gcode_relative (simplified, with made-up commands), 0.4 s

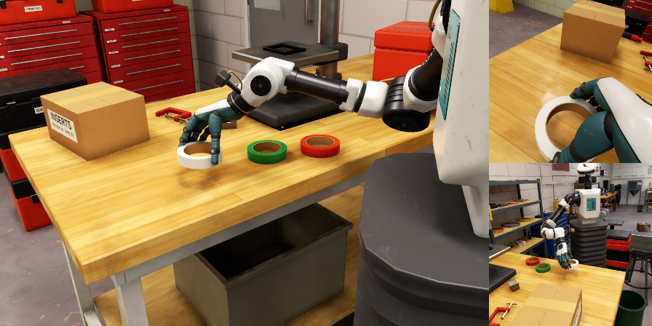R 532 -321 78, 27 39 -88, 88 -47 6, 94, tips 14 -10 124, 21 98 125, 4 100 125, -13 97 121, -27 94 107. Camera 138 542 490, 28 -86 -43, -96 -29 -4

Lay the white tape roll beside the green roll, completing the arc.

G91 G1 X-63.7 Y-24.8 Z-31.5 A0.1 B-0.1 C0.6 S78.9
